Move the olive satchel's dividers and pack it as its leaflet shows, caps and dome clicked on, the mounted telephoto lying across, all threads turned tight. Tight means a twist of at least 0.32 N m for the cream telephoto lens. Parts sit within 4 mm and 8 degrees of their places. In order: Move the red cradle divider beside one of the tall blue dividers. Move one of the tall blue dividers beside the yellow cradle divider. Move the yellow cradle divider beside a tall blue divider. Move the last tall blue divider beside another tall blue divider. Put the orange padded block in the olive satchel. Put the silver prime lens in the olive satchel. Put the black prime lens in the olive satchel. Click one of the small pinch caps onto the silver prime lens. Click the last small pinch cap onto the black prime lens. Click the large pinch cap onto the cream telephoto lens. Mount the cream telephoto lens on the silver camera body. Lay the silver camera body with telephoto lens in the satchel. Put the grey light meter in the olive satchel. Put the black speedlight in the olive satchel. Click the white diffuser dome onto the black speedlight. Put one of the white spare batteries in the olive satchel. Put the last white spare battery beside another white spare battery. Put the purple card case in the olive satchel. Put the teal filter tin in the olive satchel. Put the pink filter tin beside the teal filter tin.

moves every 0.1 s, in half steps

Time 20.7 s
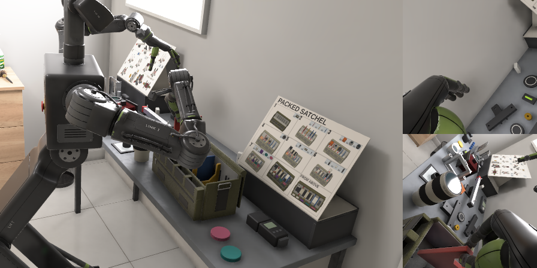C522 R498639621533592518456498590000t516537624i517556626m506545563r490543556l478541551e511627526 L477611695517598503403517484096t515512623i521394624m504394625r487393622l472396602e372584704

R498500498
hold
hold
hold
R498496496502498500500
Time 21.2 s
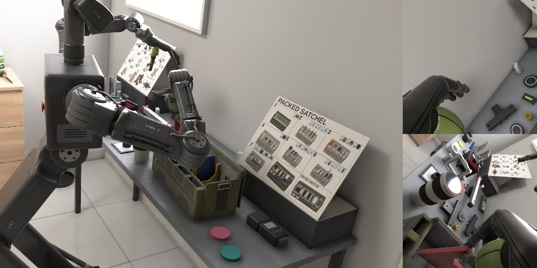C522 R498640621533592518456498590000t516537624i517556626m506545563r490543556l478541551e511627526 L477611696517598503403517484096t515512623i521394624m504394625r487393622l472396602e372584704

R499496492502496500500
R501502492502498500500
R500510496
R498514498
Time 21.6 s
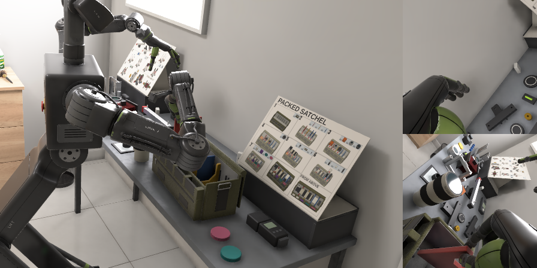C522 R498641621533592520455497589000t516537624i517556626m506545563r490543556l478541551e511628525 L477611695517598503403517484096t515512623i521394624m504394625r487393622l472396602e372584704

R498512498
R498506498
hold
hold
